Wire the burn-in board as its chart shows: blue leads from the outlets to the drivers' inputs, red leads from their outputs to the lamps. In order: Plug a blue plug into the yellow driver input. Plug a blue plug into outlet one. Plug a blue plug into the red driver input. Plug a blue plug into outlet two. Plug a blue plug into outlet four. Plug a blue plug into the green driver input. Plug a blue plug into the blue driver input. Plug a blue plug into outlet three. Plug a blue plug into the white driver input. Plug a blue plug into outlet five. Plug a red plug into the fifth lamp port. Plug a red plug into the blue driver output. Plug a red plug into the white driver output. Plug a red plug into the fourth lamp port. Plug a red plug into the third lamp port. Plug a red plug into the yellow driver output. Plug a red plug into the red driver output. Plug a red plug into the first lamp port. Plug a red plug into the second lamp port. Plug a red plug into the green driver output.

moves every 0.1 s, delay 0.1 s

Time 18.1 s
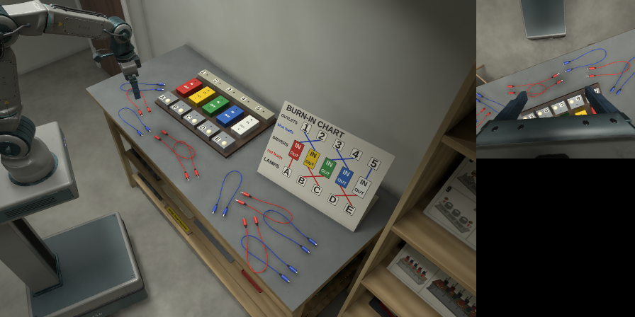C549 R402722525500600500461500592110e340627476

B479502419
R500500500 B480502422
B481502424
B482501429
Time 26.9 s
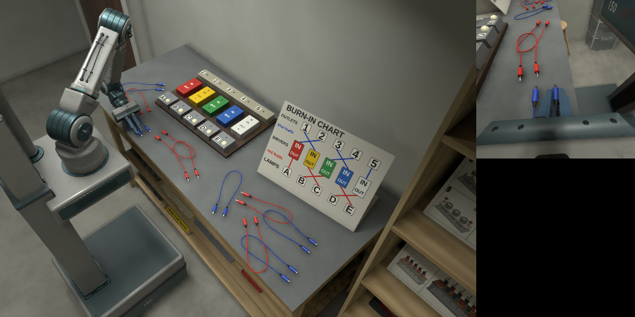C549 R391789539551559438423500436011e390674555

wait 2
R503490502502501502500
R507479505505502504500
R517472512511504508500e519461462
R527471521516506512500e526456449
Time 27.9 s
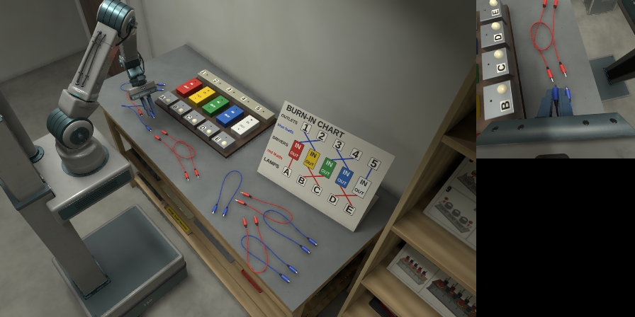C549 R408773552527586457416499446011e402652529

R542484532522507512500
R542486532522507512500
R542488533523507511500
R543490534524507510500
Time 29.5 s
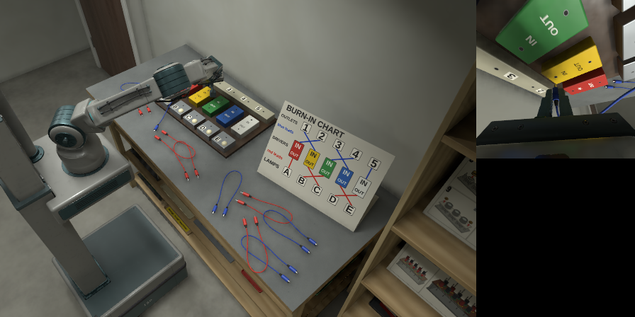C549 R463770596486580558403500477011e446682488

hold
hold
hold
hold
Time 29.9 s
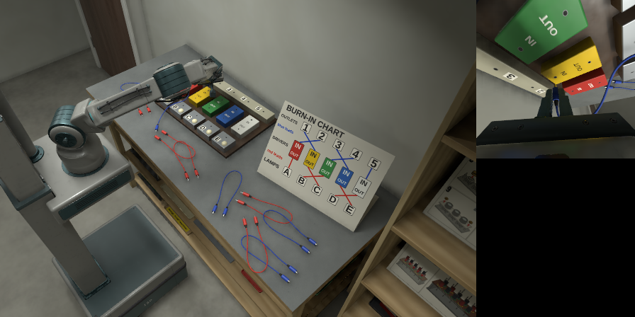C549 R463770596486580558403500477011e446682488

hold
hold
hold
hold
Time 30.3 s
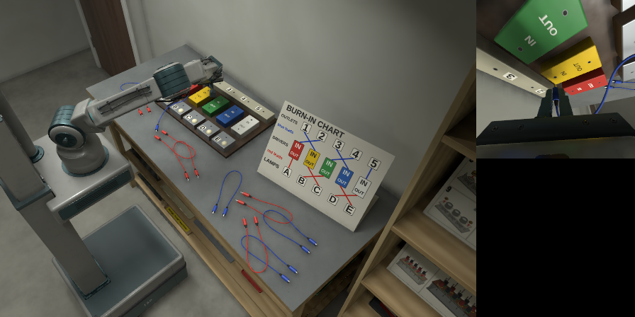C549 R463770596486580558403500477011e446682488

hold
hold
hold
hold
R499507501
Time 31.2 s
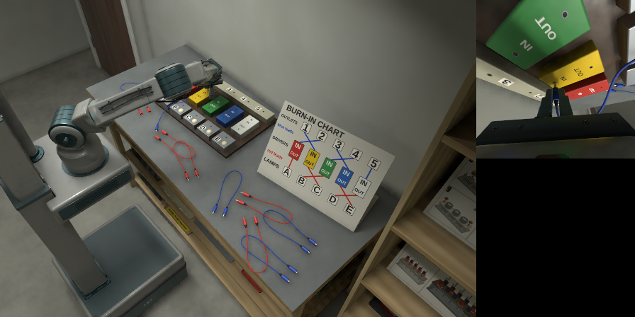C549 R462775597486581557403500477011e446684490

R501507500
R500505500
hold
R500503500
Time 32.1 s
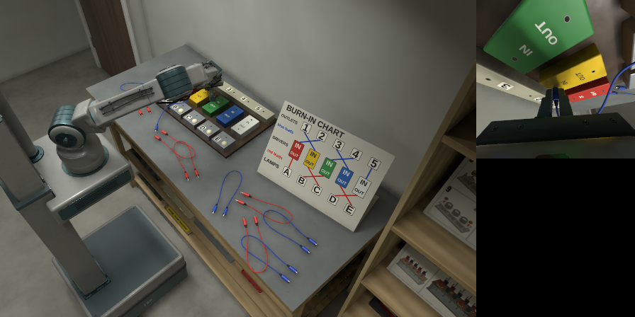C549 R462777597486580558403500477011e447686490

R499511500
R499509500
R499508500
R499504500
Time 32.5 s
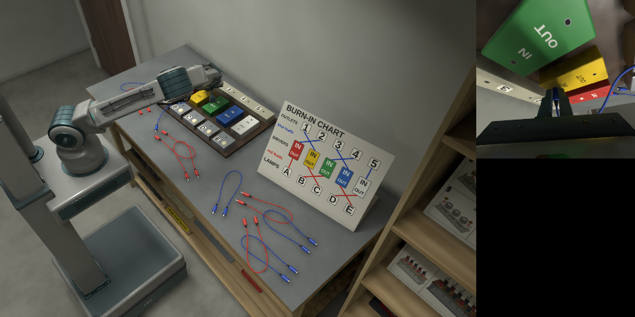C549 R462778597487580559403500477011e447687490

R499501500
R499500500
hold
hold
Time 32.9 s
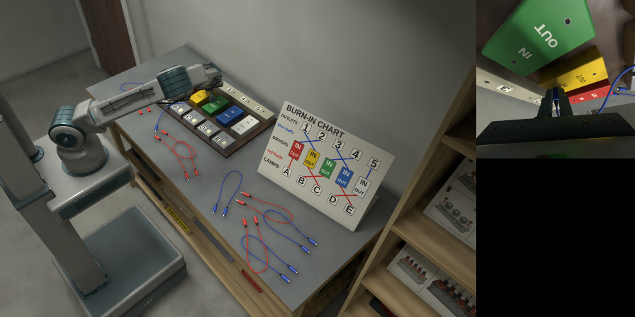C549 R462778597486580558403500477011e447686491

R499500500500499500517
hold
R500500500500500500500
hold
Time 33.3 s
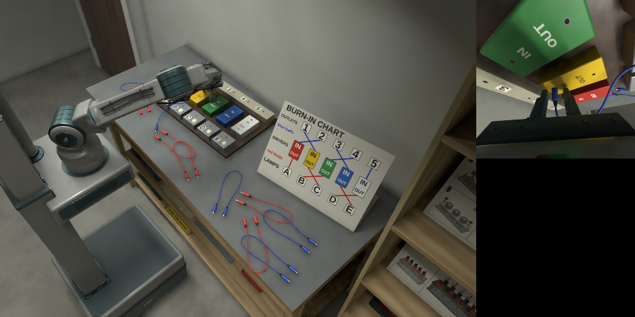C549 R462778597486581558403500476028e447686491

R501494497
R502485491499500500500
R502473484495501499506
R501461479489503498500
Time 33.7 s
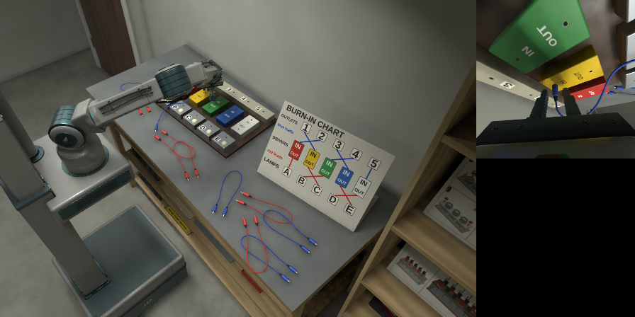C549 R463774594486581556403500477028e446684489

R497454477483504496500
R491452476479504496500
R483458473477505496500e460450515
R474466469476506497500
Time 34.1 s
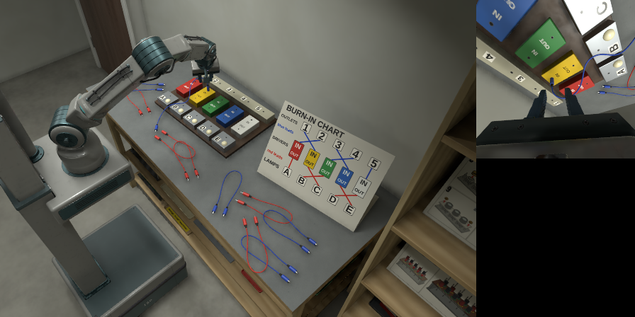C549 R461755584494593535402500483034e434662491

R465479466475505497500
R458492466475505497500
R455505469475505498500
R455515471476506499500
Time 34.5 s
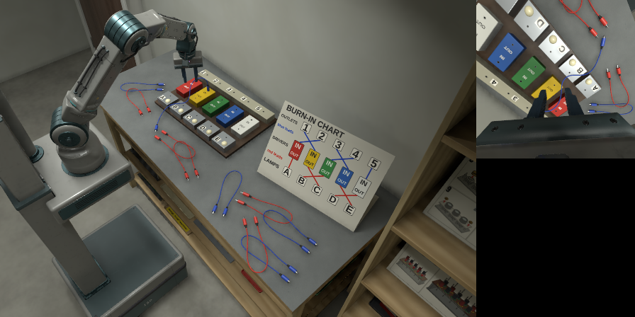C549 R445747570500600501400500491034e417647498

R455522473476506499500e490503528
R456527476475505499500
R458531478475505500500
R460535480476505501500
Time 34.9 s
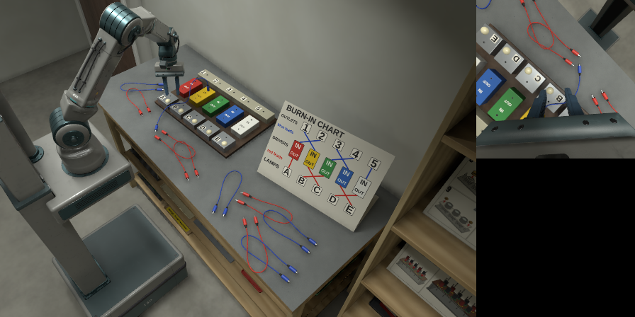C549 R427757559501594467400500499034e411646509

R463538482477505501500
R466541485477505501500
R473538489480504501500
R483531493484503501500
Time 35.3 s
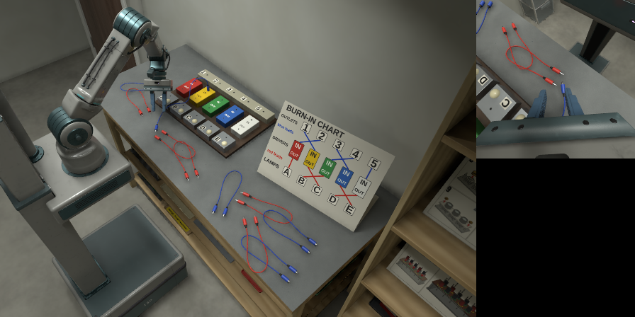C549 R411773552496578437400500506034e413660528

R491520496490503501500
R497509498
hold
R500500499
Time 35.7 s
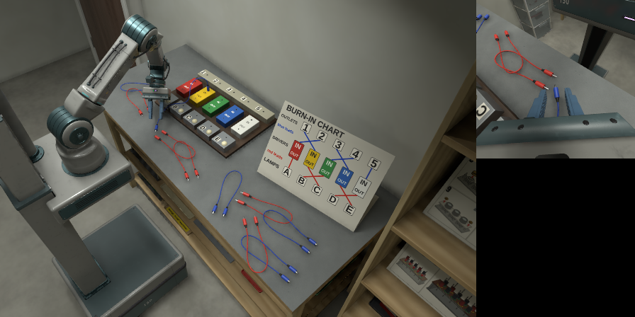C549 R408780550493569428400500509034e415671538

hold
R500504498500498500490
R499511493500495500500e503505501
R498517490500493500500
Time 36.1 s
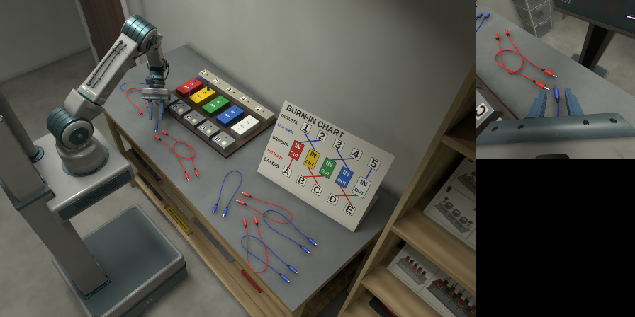C549 R408781549495569428400500507024e415671538

R499520492501495500500
R500518496501497500500
R500513498
R500507499
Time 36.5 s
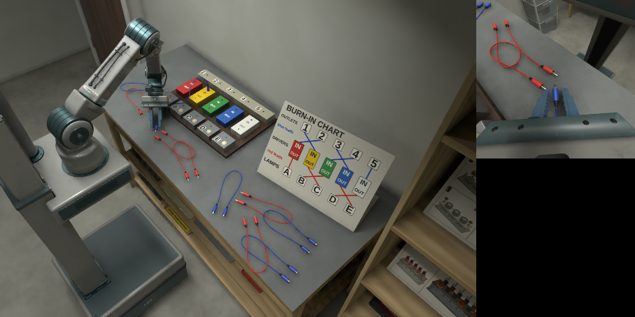C549 R408789547499570428400500501024e416675539

R500503500
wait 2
R500501500
R501500500
hold
R501499500
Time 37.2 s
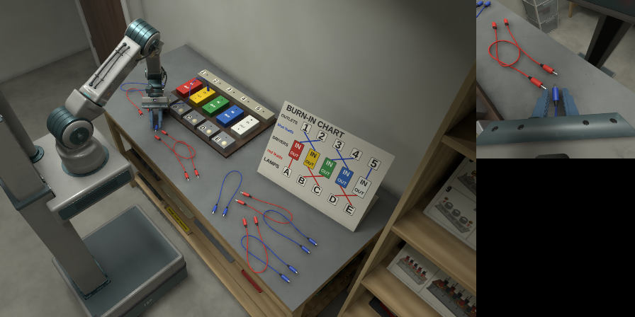C549 R408790546499570428400500501024e416676540

R500499500500500500476
hold
R500500500
hold
hold
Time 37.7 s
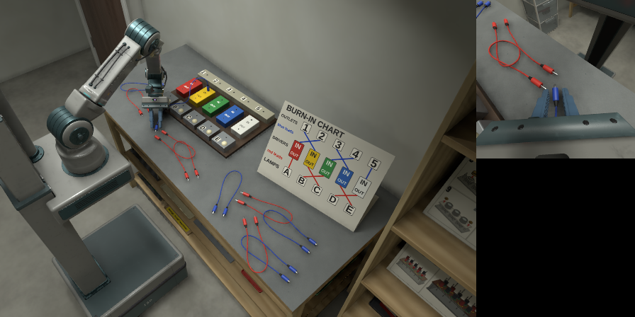C549 R408789547499570428400500501024e416676540

hold
hold
hold
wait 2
R501490502502502500500
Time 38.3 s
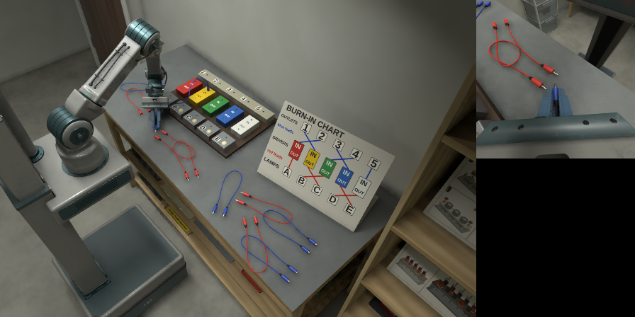C549 R408790546499570428400500501010e416676540

R504480506505504500500
R510473514512508499500
R515471523517512499500
R520471530519514498500
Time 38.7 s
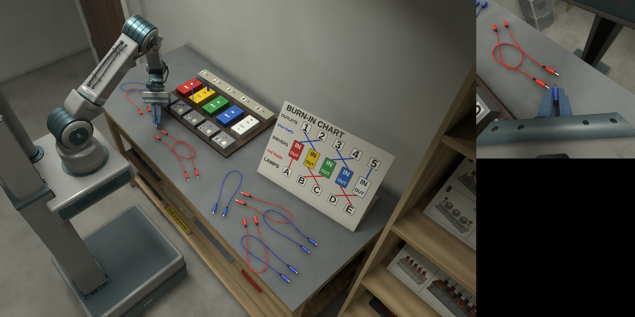C549 R410783550496576435400500507010e416668534

R522474534519515497500
R523478536519515495500e501482477
R524480536520515494500e501485480
R524482537520514493500e498487484
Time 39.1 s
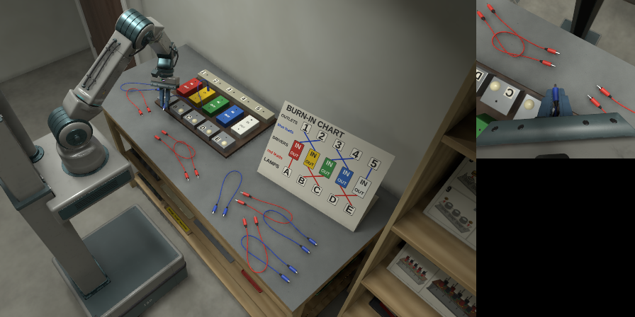C549 R419772564488591460404500528010e416658523

R524483538519514492500e496489488
R524484539518515491500
R525485539518515490500
R525487539517514489500
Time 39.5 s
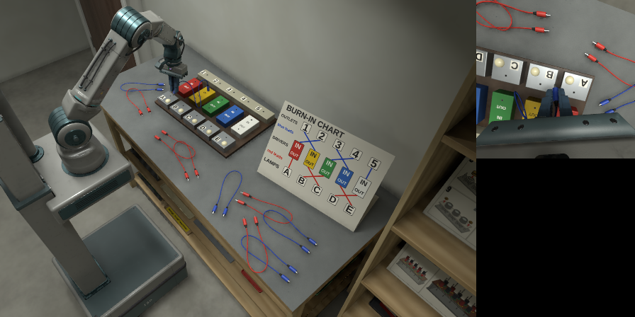C549 R429764580494599489412500548010e415654518

R525488539517514488500
R525491540516515487500
R525493540515515486500
R526495541514515485500
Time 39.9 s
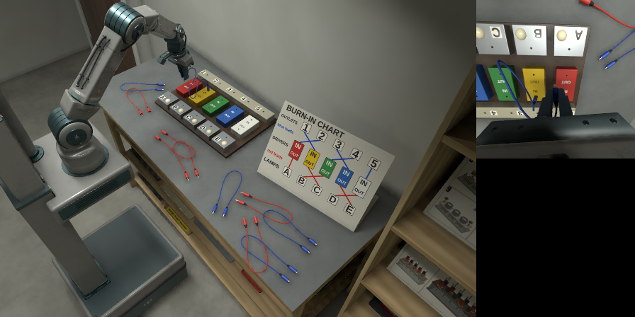C549 R440759597511599513425500566010e410651521

R526498540514515484500
R525503540513515483500
R524508539512514483500
R521518534510514483500e459528552
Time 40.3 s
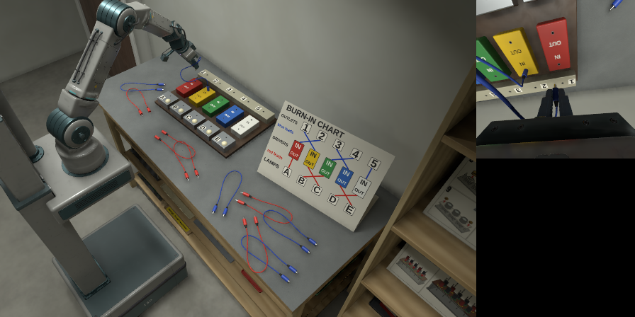C549 R451758614537589527442500581010e400654534

R517526527509514483500e452537555
R510527518507510486500e456537546
R504523510504505491500e467530531
R502513502e482518517
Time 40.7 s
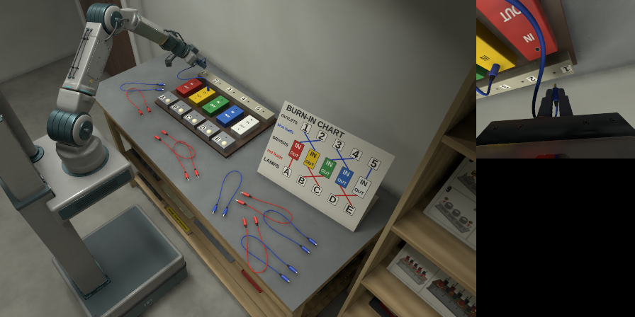C549 R458767626560575529457499591010e383667554

R501505499500501498500e493507506
R500501499e499501501
Re500501501
hold
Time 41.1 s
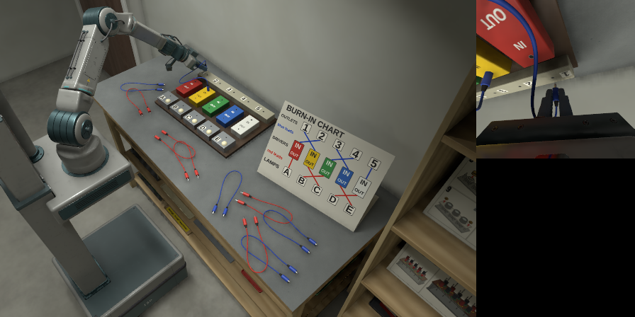C549 R459771627564572528459500591010e379672558

hold
hold
hold
hold
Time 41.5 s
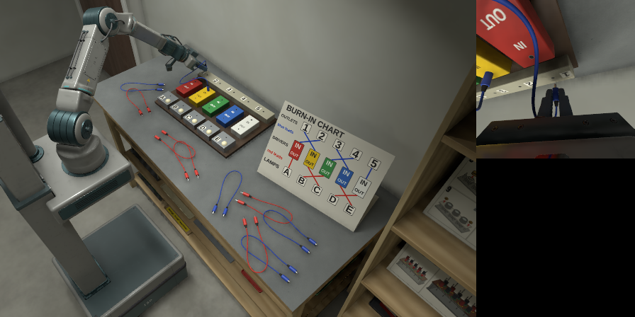C549 R459771627564572528459500591010e378672558

R502505498
R504510498
R503511498
R501509499
R500507499
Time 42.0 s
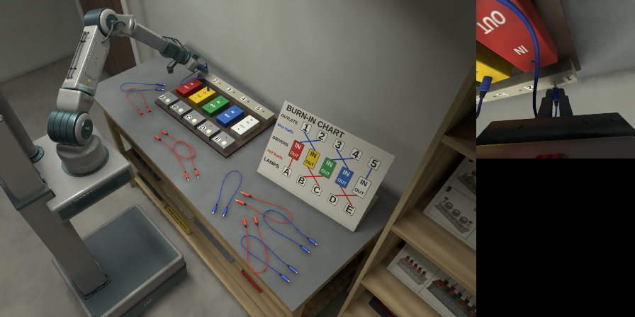C549 R460774626564572528459500591010e378674559

R500506500
R500505500
hold
hold
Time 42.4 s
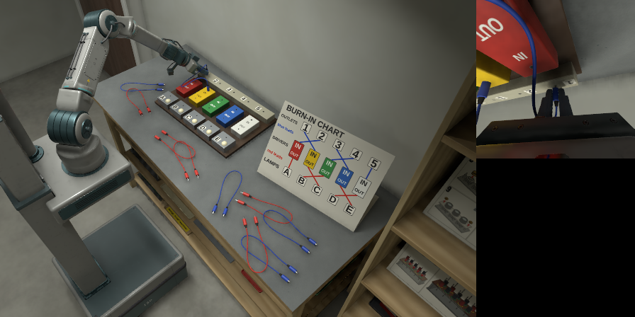C549 R460776626564571529459500591010e377676561

R500506500
R500508500
R500511500
R500512500
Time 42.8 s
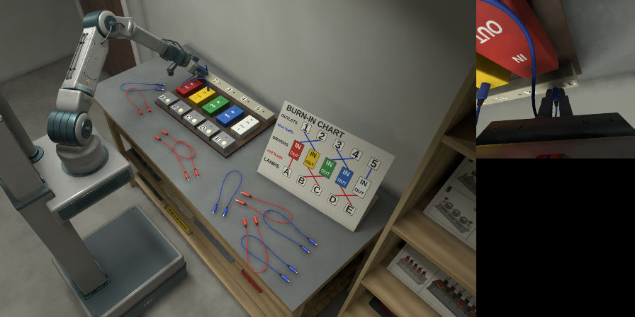C549 R460776626564571529459500591010e377677561

hold
hold
R500504499
R500500499
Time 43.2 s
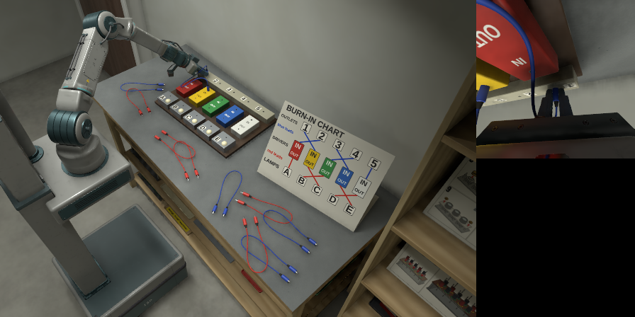C549 R460777626565571529459500591010e376678562

hold
hold
R500500499500500501518
hold
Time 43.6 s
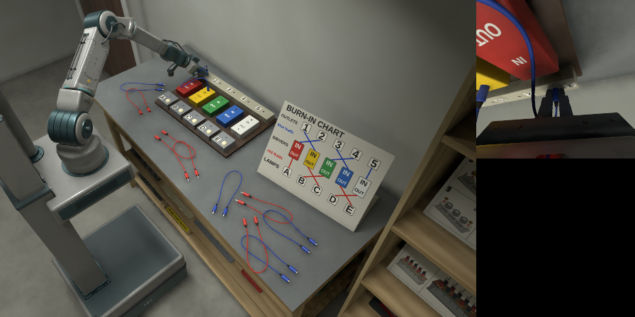C549 R460777626564571529459500591016e377677561

R500499500
hold
R499498500
R493491497500499501500
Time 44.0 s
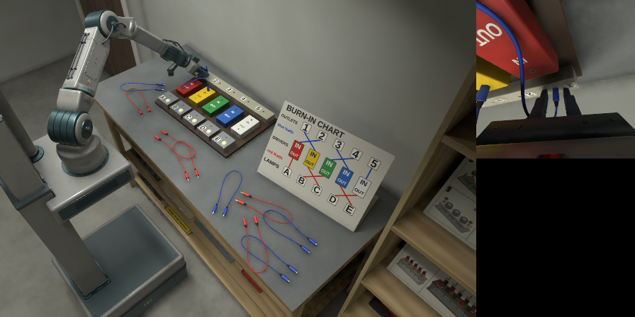C549 R460777626563572528459500591028e378677561

R486483494499496502506
R482474492496489506500
R482470491494482510500
R486468492493479511500
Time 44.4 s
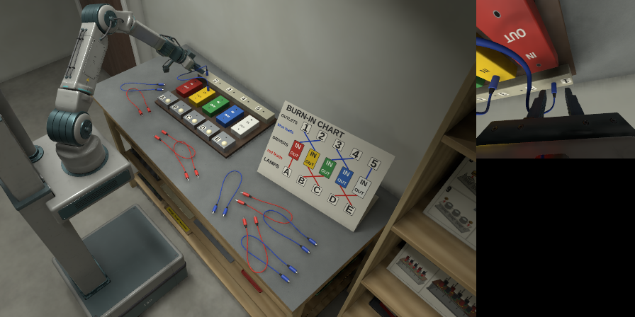C549 R454769624556577532450500586034e380668555

R487471495492477510500
R488473497491477510500
R488474496490477510500
R487474495489477509500
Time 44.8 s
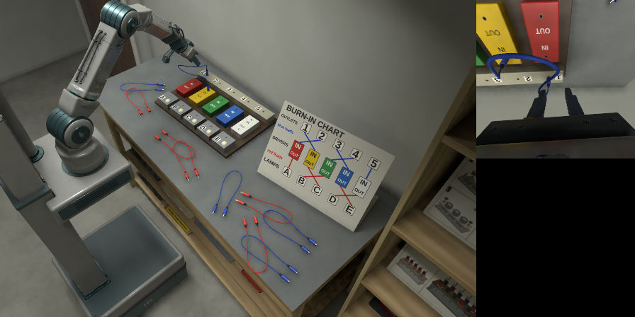C549 R448758621532588536425501566034e403656534

R485476495488477509500
R483479495487477508500
R482480495487477506500
R480482495487477505500
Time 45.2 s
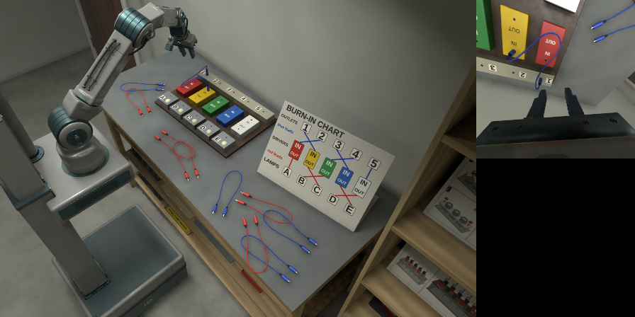C549 R441748619511596527407501536034e415658525

R479484495486477504500e505511507
R478487495486477503500
R476490495486478501500
R474494495486478499500
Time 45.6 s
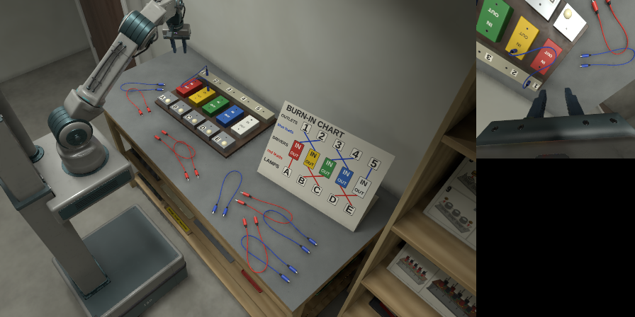C549 R432741617500600509400500503034e417662527

R473497495486478498500
R474502495486478498500
R475506496486478496500
R475511497487478495500
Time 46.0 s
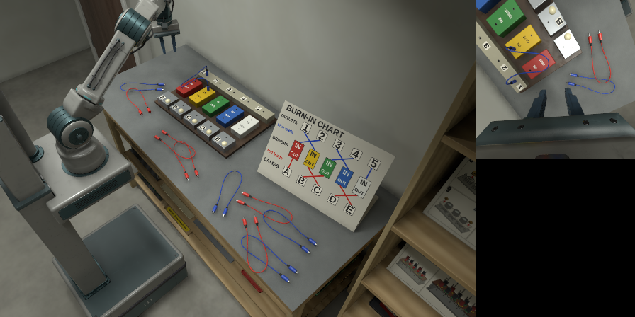C549 R421741615503599489405500470034e412664535

R476514497487478494500
R479517497488477493500
R481520497489477492500e485509518
R483522498489478491500e486511517
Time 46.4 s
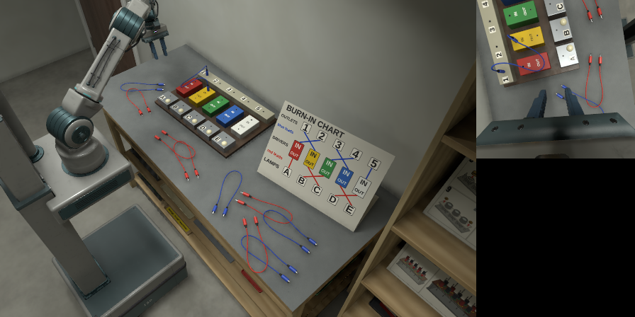C549 R411747614519595475420500440034e404667543

R485522498490478490500
R487524499491478489500
R488525499492478488500
R490526499493477488500
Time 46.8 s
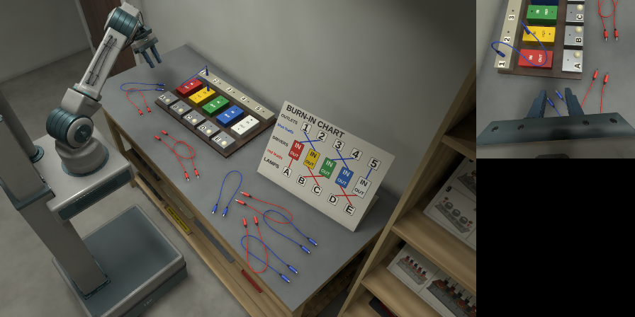C549 R405757613542586471444500417034e398671550

R492526499494477488500
R494526499495478487500
R494527500496478487500e486509511
R495527500498478487500e487509510
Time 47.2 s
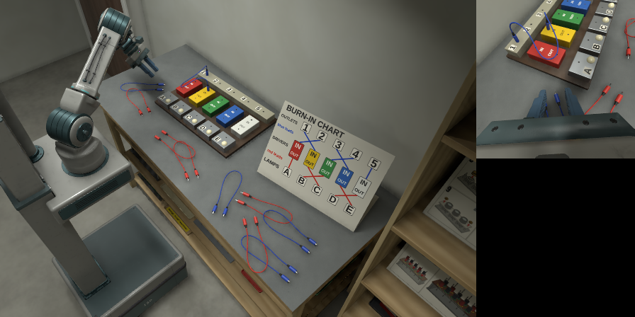C549 R402769613565574482474500403034e390674555

R496526500499478487500e486509510
R497521500500482489500
R498515500500487492500
R499508499500493496500
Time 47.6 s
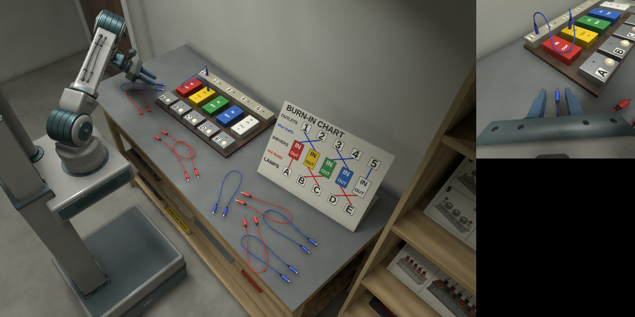C549 R400779613579561502503500400034e384678560

R500503499
hold
hold
R505507499500505500489
R510514499500509500500
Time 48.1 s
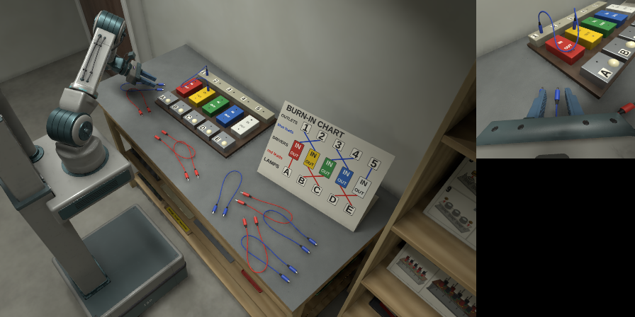C549 R400780613580559505507500400034e383679560

R510520500500509499500
R507520500500507499500
R503516499500504500500
R501510500
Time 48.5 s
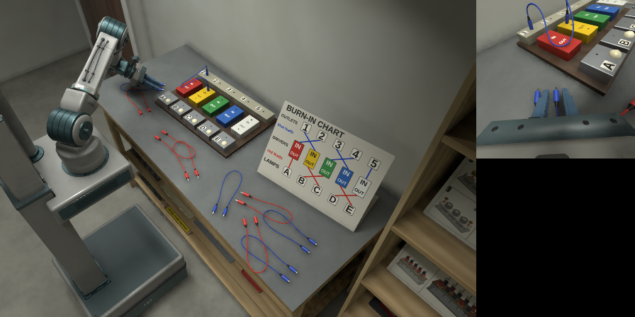C549 R404787612581558496495500400023e383687564

R500505500
R500502500
hold
hold
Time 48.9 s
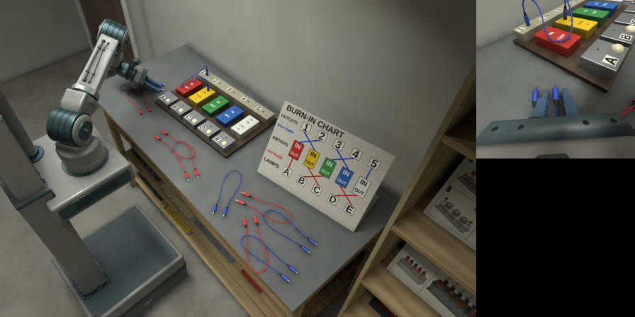C549 R404790612581558495494500400023e383689565

R500500500
R500499500
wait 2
R500499500500500500477
hold
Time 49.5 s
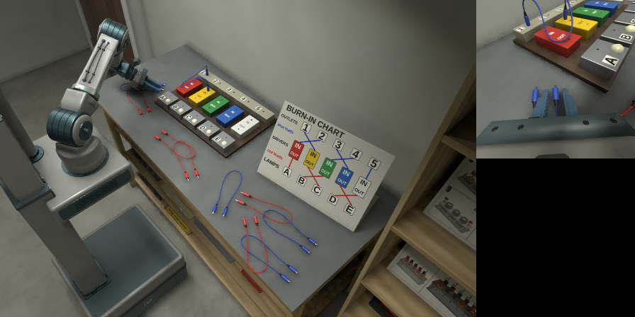C549 R404789612581559495494500400023e383689564

hold
hold
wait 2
R501491500501504502500
R503483500501508505500
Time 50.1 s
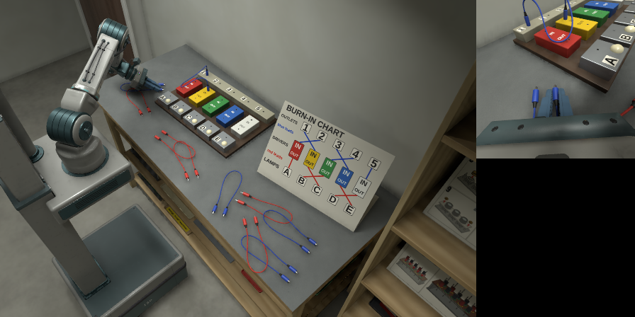C549 R404789612581558495494500400011e383688564

R505478500501514509500e516490491
R507478499502519512500
R510478500504522513500
R511478500505523512500
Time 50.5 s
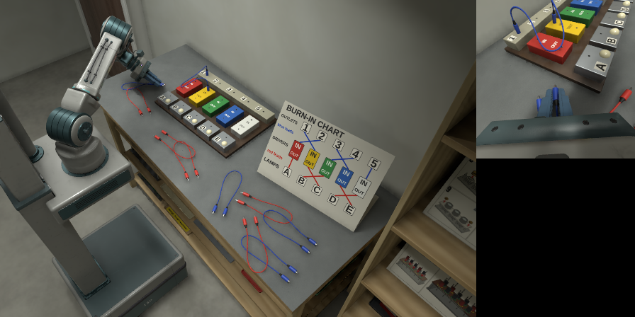C549 R406781612571568481475500403011e389684561

R511479500505523512500
R512479500506523512500
R513479500508523511500
R513479500509522510500
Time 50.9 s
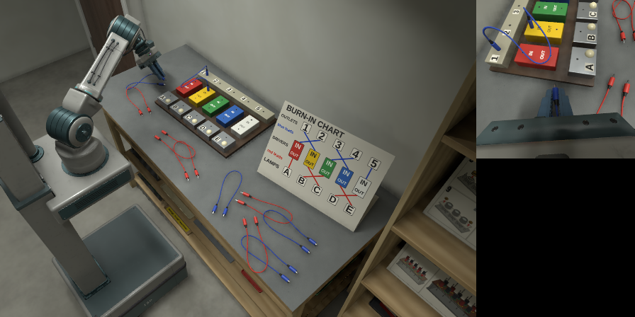C549 R410772612549581467444500417011e396682557

R513480499510522510500e522493484
R514481499510523509500e523494482
R515481500511523508500
R515481501511522507500
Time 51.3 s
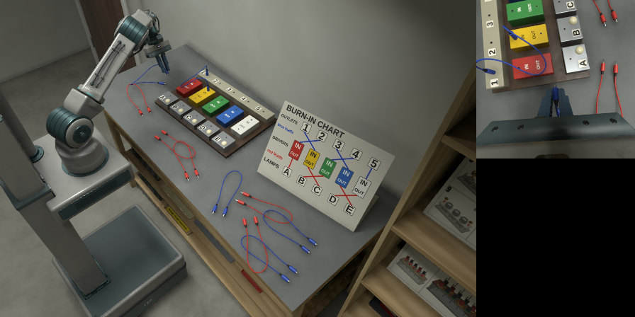C549 R416763612525591467419500441011e405679550

R515481500512522506500
R516482500513523505500
R516483500513523504500
R517483500513522503500
